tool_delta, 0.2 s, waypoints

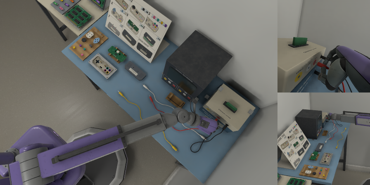R 382 970 140, 58 80 14, 73 -43 -54, 0, tips 17 37 104, 19 58 104, 7 34 78, -8 29 70, -17 30 62. Base. Camera 1056, -2 95 30, 100 2 0

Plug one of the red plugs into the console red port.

R502500500500500500501t501503498i501496498m500500499r500500499l501500501 B500500500
